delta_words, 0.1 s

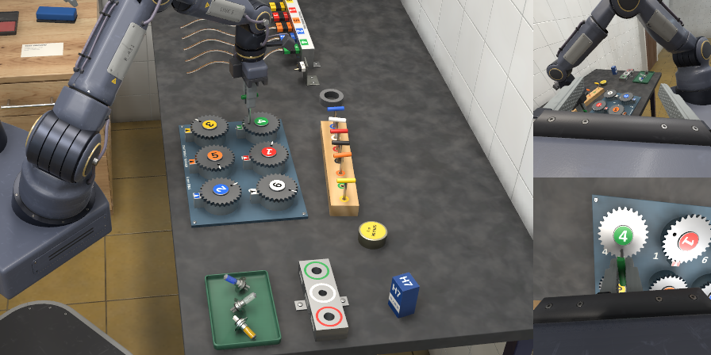R -3 1161 1696, 1 100 0, 32 0 -95, 9. L -341 906 1743, 63 7 -77, -76 28 -59, 110. Camera 1271, 2 63 77, 100 -3 0

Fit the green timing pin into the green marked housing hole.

R down 5 close 9 L right 0 tipaway 0
